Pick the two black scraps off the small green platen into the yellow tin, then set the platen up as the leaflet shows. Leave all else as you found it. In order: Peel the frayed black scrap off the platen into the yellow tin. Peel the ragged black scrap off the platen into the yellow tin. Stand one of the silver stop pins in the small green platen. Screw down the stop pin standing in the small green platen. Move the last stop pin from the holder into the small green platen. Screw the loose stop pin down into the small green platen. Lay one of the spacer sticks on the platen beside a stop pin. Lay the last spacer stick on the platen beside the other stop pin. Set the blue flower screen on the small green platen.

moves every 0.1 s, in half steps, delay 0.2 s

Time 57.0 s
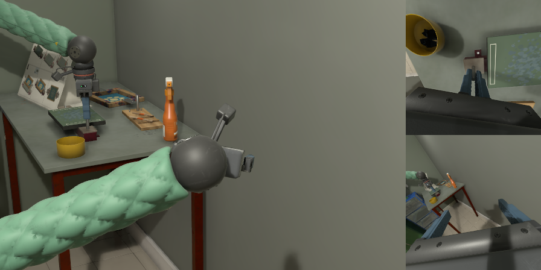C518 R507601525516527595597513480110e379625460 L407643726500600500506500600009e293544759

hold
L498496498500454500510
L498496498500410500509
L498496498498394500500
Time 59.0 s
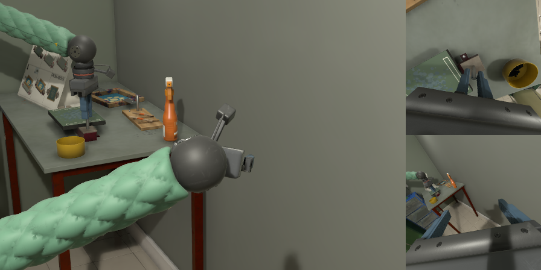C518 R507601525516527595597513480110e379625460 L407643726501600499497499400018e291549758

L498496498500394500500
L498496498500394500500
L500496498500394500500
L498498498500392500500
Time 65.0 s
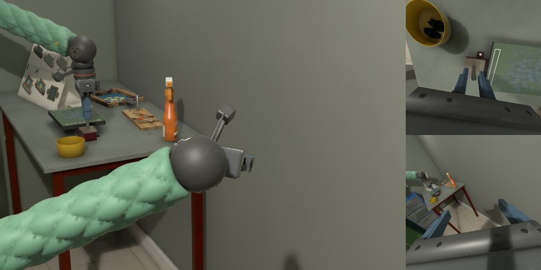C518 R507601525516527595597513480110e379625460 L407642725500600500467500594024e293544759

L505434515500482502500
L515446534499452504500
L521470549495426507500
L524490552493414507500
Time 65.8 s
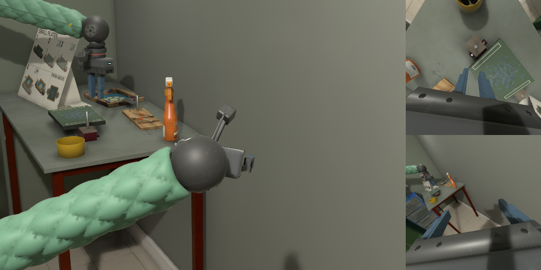C518 R507601525516527595597513480110e379625460 L415631741497600492407500537024e294543760

L522502539492414500500
L522502539491412498500
L524500540491410496500
L524500542493410495500
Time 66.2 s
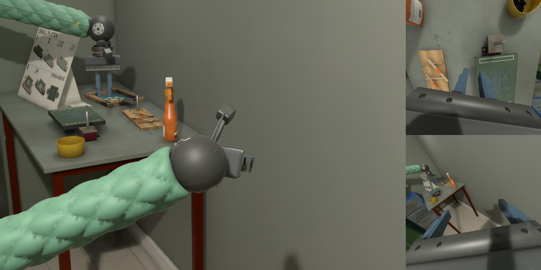C518 R507601525516527595597513480110e379625460 L420632750504599485404500471024e295545759

L522502543493412493500
L522500543494412491500
L523498545497412493500
L523500545497412493500
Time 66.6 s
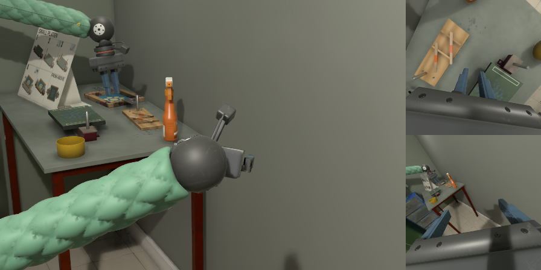C518 R507601525516527595597513480110e379625460 L426633760519597487444500417024e293544759

L523502545498410490500
L521502547500410490500
L520500551502410489500
L520500553504412489500
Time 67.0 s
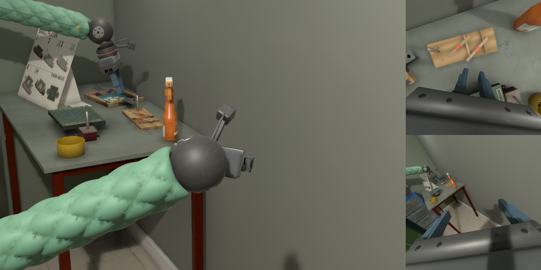C518 R507601525516527595597513480110e379625460 L431634771529596502508500400024e293546759

L521500555506410491500
L519502557507410493500
L517502556507414495500e557554481
L516502552507424495500
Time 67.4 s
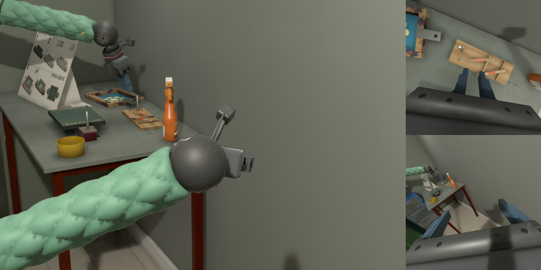C518 R507601525516527595597513480110e379625460 L436635784526593525569500427024e298553757

L514498544507438497500
L508500533506454499500
L506498521504470499500
L502496510504484499500
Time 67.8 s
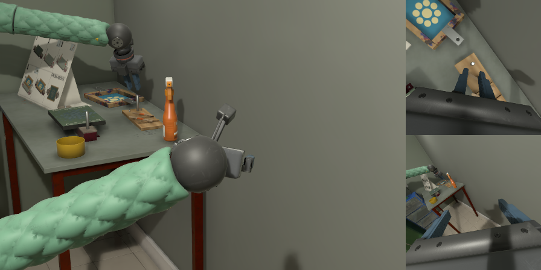C518 R507601525516527595597513480110e379625460 L439636794514591539594500467024e308561754

hold
hold
hold
hold
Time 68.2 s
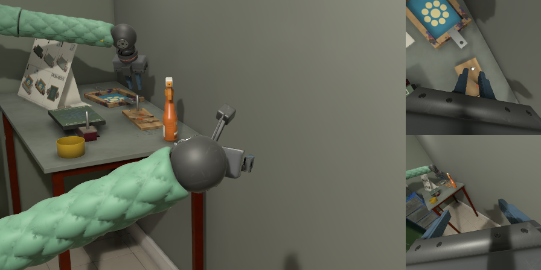C518 R507601524516527595597513480110e378625460 L440636795511590541597500474024e310562753

L500500502494500501500
L501506506486500503500
L499510506479500506500
L500514508473500507500
L501514506469500508500
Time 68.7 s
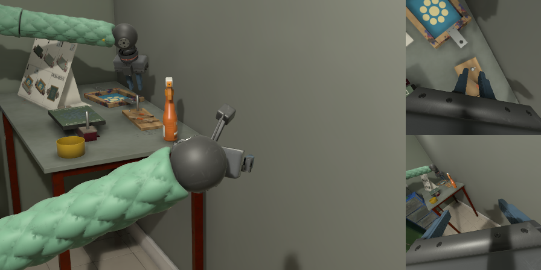C518 R507601524516527595597513480110e379625460 L440638796509593535597500474024e313564752

L498516502469502508500
L500514500475502507500
L498512498479500506500
L498512498483500505500
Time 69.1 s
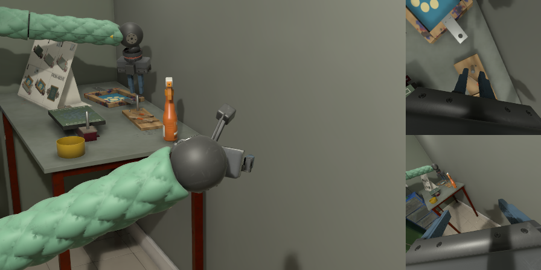C518 R507601525516527595597513480110e379625460 L440642798503599512596500473024e320567749

L498516498486500503500
L497520496492500501500
L498518498
L498508498
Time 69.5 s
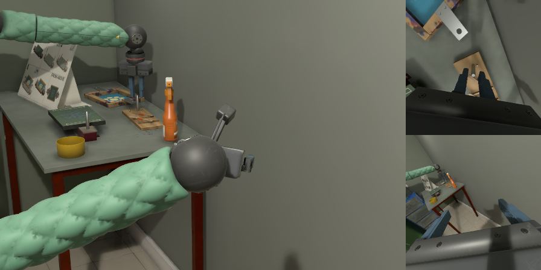C518 R507601525516527595597513480110e378625460 L440647798500600500596500473024e325569747

L498500498
hold
hold
L500496498500500500476
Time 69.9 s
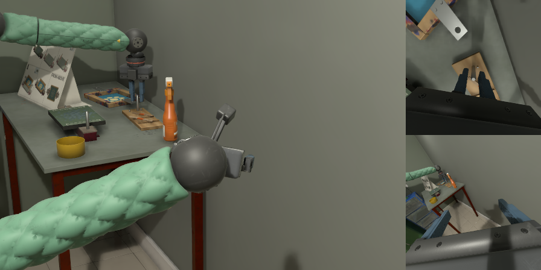C518 R507601525516527595597513480110e378625460 L440649798500600499596500473024e326570747

hold
hold
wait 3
L498486498
L498472498
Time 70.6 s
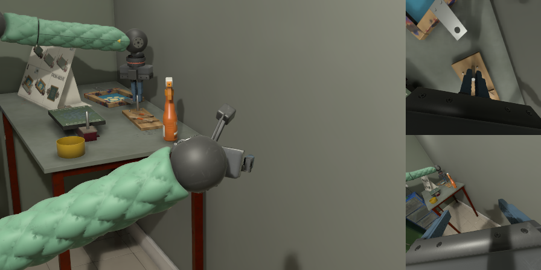C518 R507601525516527595597513480110e378625460 L440649798500600499596500473009e326570747

L489454494500502500500
L473438489500506500500
L443440480500510500500
L410462466500516500500
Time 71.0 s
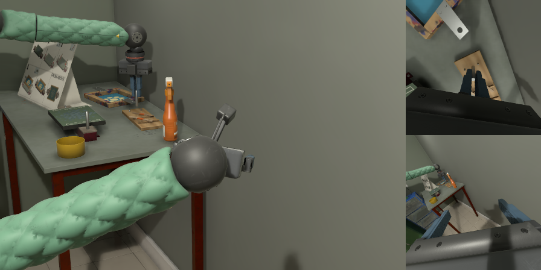C518 R507601525516527595597513480110e378625460 L438641797500600500596500471009e321566750

L389482460500522500500
L382490457498526500500
L382496459498526500500
L380498460498528500500
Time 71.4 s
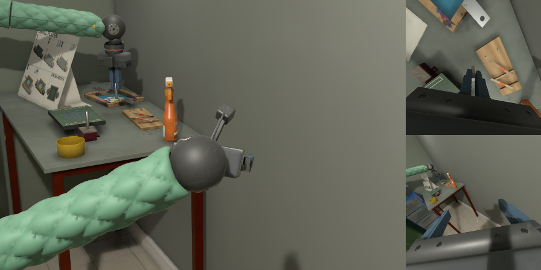C518 R507601525516527595597513480110e378625460 L416636789500600501590500457009e296552757

L377496464498528500500
L377496474498526500500
L389496496498522500500
L413496525498516500500
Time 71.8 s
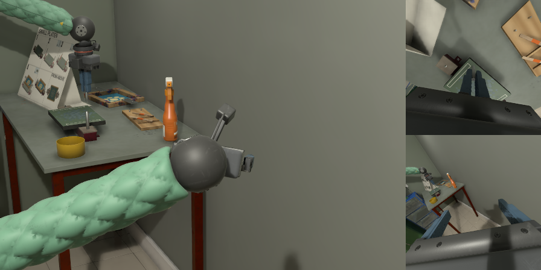C518 R507601525516527595597513480110e379625460 L394636783500600500581500441009e282532761

L440502538500512500500
L465508531500508500500
L483506517500504500500
hold
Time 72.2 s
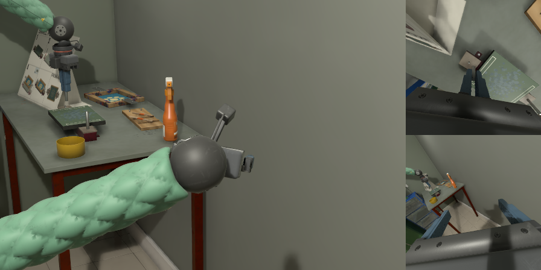C518 R507601524516527595597513480110e379625460 L377637789500600499573500432009e277509761

hold
L498494498
hold
L498498498
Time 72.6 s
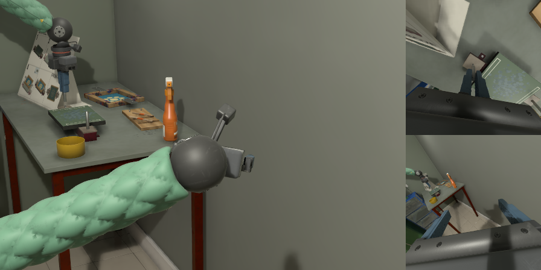C518 R507601525516527595597513480110e379625460 L376638790500600500573500431009e277509761

L498504498
L496506499
L496508499
L498506498
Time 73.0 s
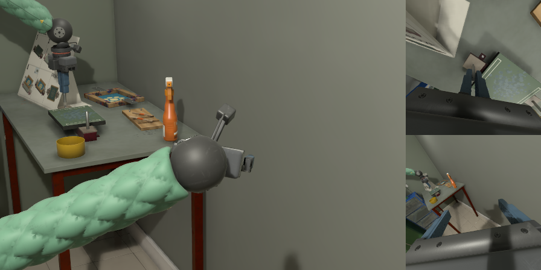C518 R507601525516527595597513480110e379625460 L376639790500600499573500431009e277510762

L497506496
L497506496
L498508498
L498510498
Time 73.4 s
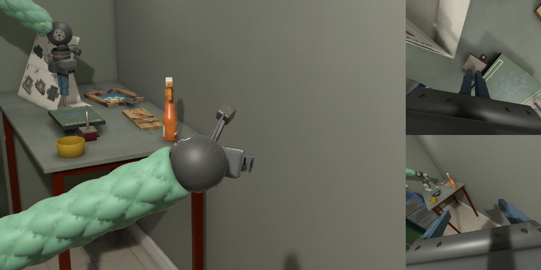C518 R507601525516527595597513480110e379625460 L376641790500600500573500431009e277511762

L498496498
hold
hold
hold
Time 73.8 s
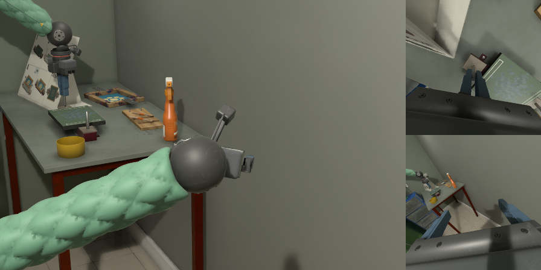C518 R507601525516527595597513480110e379625460 L376641790500600500573500431009e277512762

hold
hold
hold
L498500498
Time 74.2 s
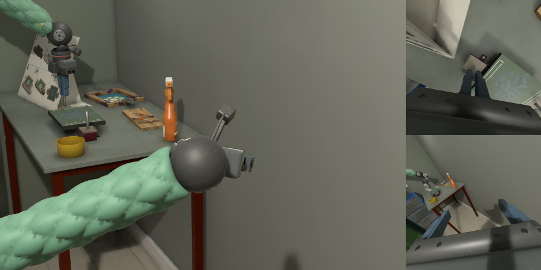C518 R507601524516527595597513480110e379625460 L376641790500600499573500431009e277511762

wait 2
L498502498
hold
L497502496
L498502498
L496502501
L498502500
L500502498
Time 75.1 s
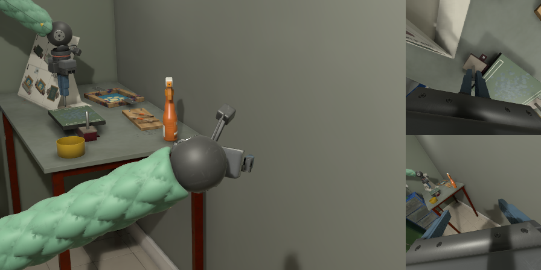C518 R507601524516527595597513480110e379625460 L376641790500600499573500431009e277512762

hold
L499502496
hold
L497500494
hold
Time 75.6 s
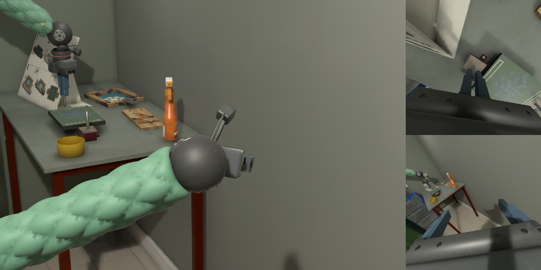C518 R507601525516527595597513480110e379625460 L376641790499600500573500431009e277512762

L495502495
hold
L493502497
L494502499
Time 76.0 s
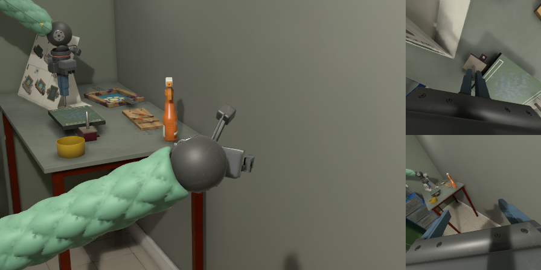C518 R507601524516527595597513480110e379625460 L376641790500600500573500431009e277511762

L496502501
L496502503
hold
L500502502
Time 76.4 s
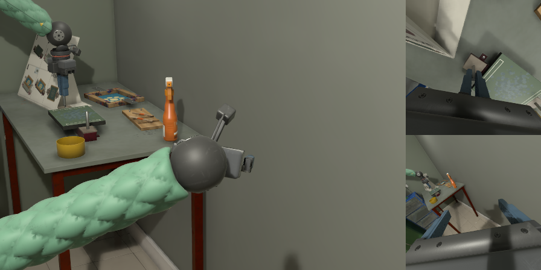C518 R507601524516527595597513480110e379625460 L375641790500600499573499431009e277511762

hold
L502502502
L502502500
L503502495
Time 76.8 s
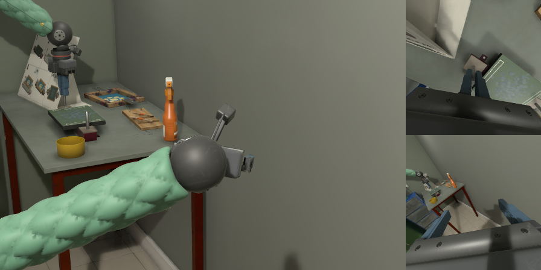C518 R507601525516527595597513480110e379625460 L376641790499600499573500431009e277512762

hold
L501500494
L500502492
L499502492
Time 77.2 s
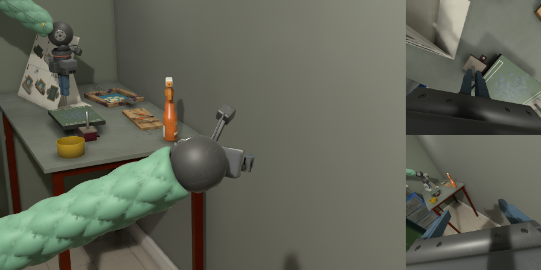C518 R507601525516527595597513480110e379625460 L376641790499600500573500431009e277513762

L498502490
L495502493
L493502495
L493502495
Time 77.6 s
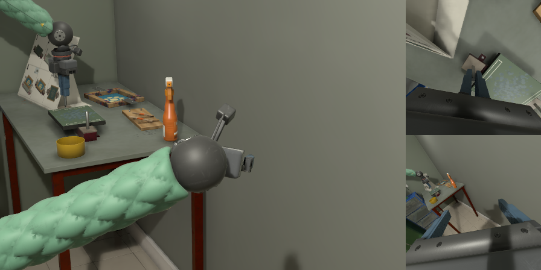C518 R507601524516527595597513480110e379625460 L376641789500600500573500431009e277512762

L491502496
L489502498
L490502500
hold
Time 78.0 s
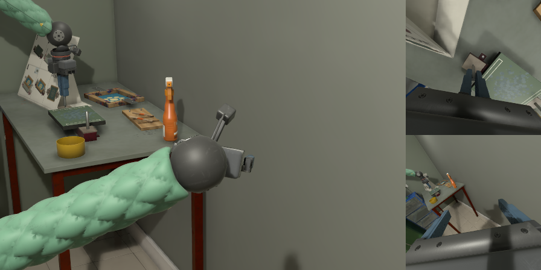C518 R507601524516527595597513480110e379625460 L375641789500600500573500431009e277511762

L496502501
L496502503
hold
L496502503
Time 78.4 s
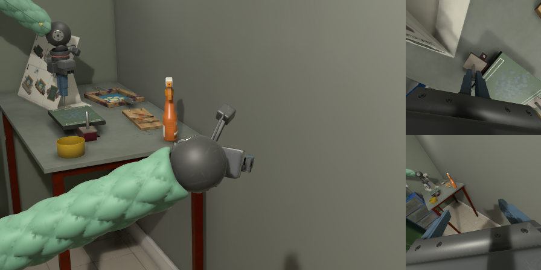C518 R507601524516527595597513480110e379625460 L375641790500600499573499431009e277511762

L498502502
L500502502
L500502502
hold
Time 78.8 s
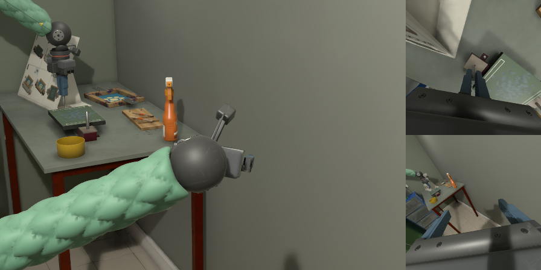C518 R507601525516527595597513480110e379625460 L375641790499600499573500431009e277511762

L500502502
hold
L502500502
hold
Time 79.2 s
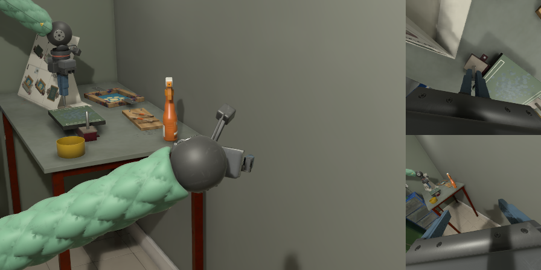C518 R507601525516527595597513480110e379625460 L375641791499600499573500431009e277512762

L500502500
L500502498
L502502498
L503500495
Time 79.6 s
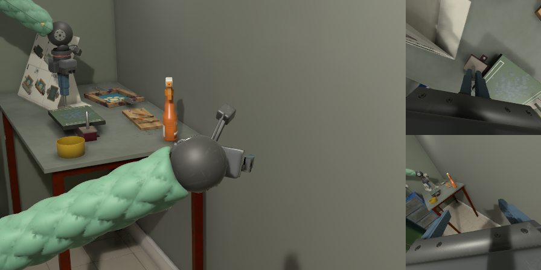C518 R507601525516527595597513480110e379625460 L376641791499600499573500431009e277512762

hold
L501502496
L501502496
L503502493
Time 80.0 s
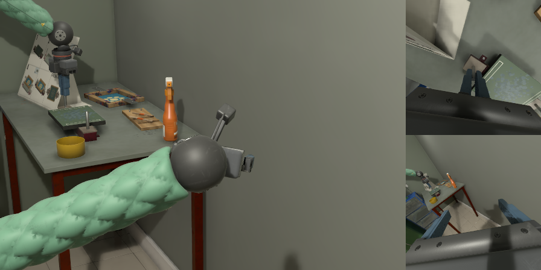C518 R507601525516527595597513480110e379625460 L376641791499600500573500431009e277513762

L500502492
L499502492
L499502492
L497502493
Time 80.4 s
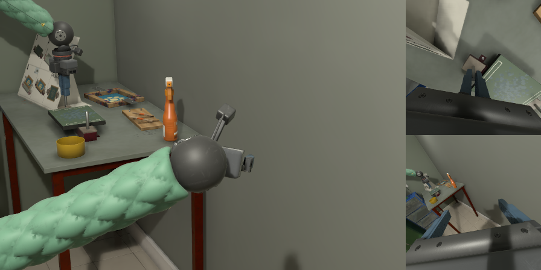C518 R507601525516527595597513480110e379625460 L377641790500600500573500431009e277513762

L495502493
L493502493
L493502493
hold
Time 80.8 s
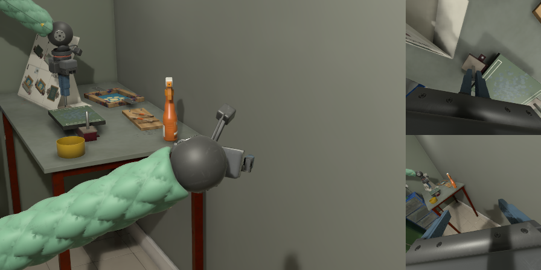C518 R507601524516527595597513480110e379625460 L376641789500600500573500431009e277512762

L493502497
L491502498
L491502498
L491502498
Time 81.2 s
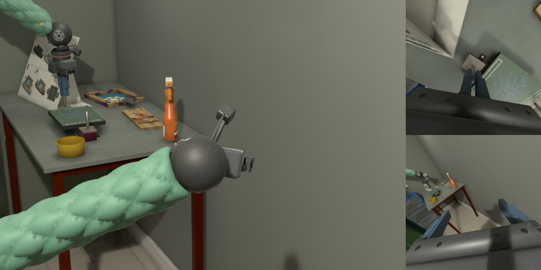C518 R507601524516527595597513480110e379625460 L376641789500600500573500431009e277511762

L494504499
L494502501
hold
L496502503
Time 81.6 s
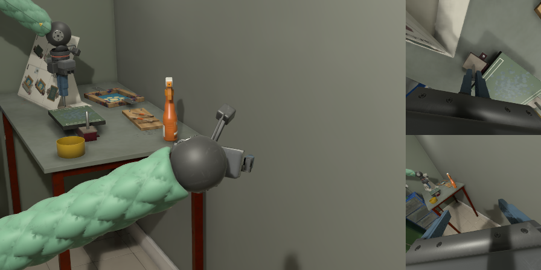C518 R507601524516527595597513480110e379625460 L375641789500600499573499431009e277511762

L496502503
hold
L498502502
hold
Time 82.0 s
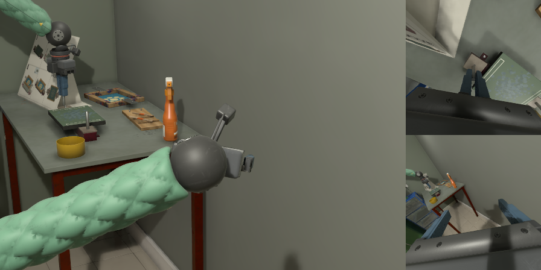C518 R507601524516527595597513480110e379625460 L375641790500600499573499431009e277511762

L498502502
hold
L498502502
L500502502
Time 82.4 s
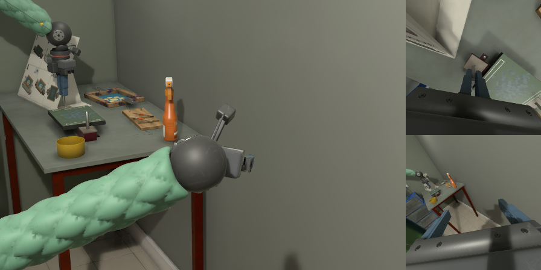C518 R507601525516527595597513480110e379625460 L375641790500600499573499431009e277511762

L502502502
hold
L502500500
hold
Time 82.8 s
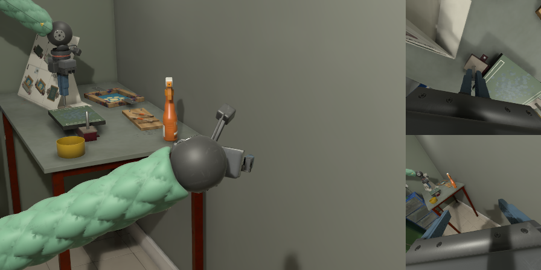C518 R507601525516527595597513480110e379625460 L375641791499600499573500431009e277512762

L501500496
L503502495
L501502494
L499502492
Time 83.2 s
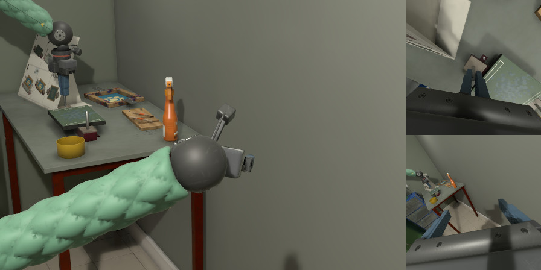C518 R507601525516527595597513480110e379625460 L376641791499600500573500431009e277513762

L499500492
L497502493
L495502493
L493502495500502500500
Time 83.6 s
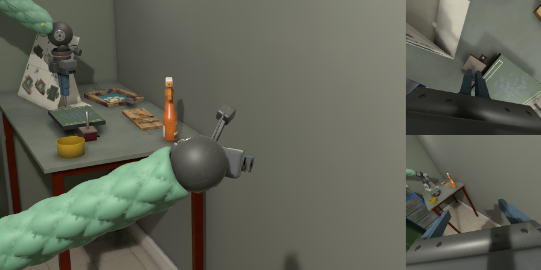C518 R507601525516527595597513480110e379625460 L376641790500600500573500431009e277512762

L494500499500504500500
L498496498500504500500
L498498498
L498500498
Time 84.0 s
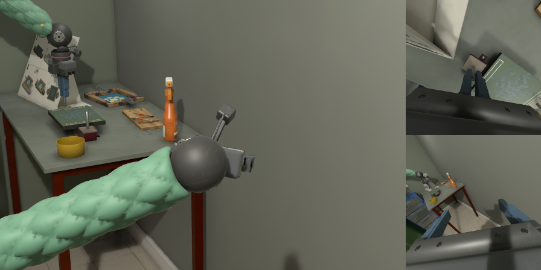C518 R507601525516527595597513480110e379625460 L376642790500600500571500430009e277512762

L498500498500500500500
L497502496
L497504496
hold
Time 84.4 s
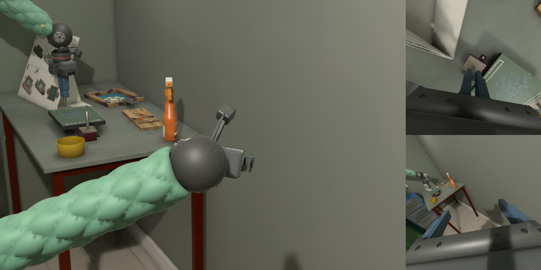C518 R507601524516527595597513480110e379625460 L376642790500600500571500430009e277513762

L498506498498500500500
hold
L498504498
L497504496
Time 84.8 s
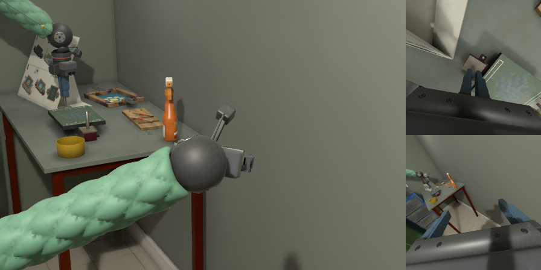C518 R507601524516527595597513480110e379625460 L376642790500600500571500430009e277514762

hold
L498496498500500500500
hold
hold
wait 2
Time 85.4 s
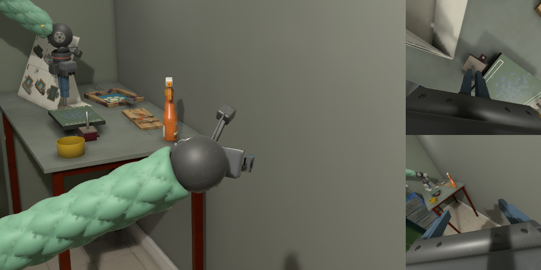C518 R507601525516527595597513480110e379625460 L376642790500600500571500430009e277513762

L500496498500544500500
L500496498500590500500
L498496498500604498500
L498496498500606498500
L498496498500606500500
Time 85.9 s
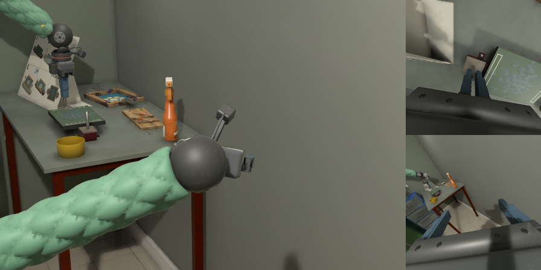C518 R507601525516527595597513480110e379625460 L376642790500600500535500407009e277513762

L498496498500606498500
L498496500500606498500
L498496500500606498500
L500496500500608498500
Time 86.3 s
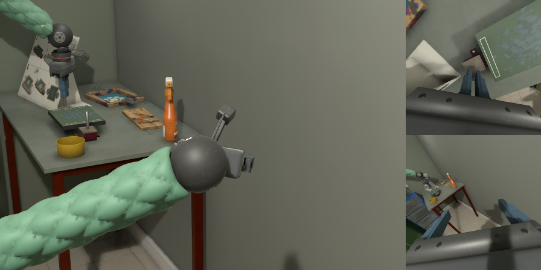C518 R507601524516527595597513480110e379625460 L376643789499600500458500409009e277513762

L500496500500606498500
L500496500500606498500
L500496500500604498500
L500496500498604498500
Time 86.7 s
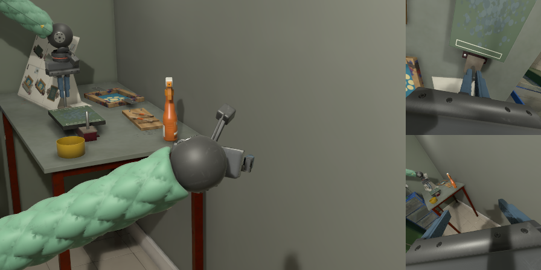C518 R507601525516527595597513480110e379625460 L376643789499600500405499468009e277513762

L500496500500604498500
L500496500500606498500
L500496500498606498500
L500496500498606500500
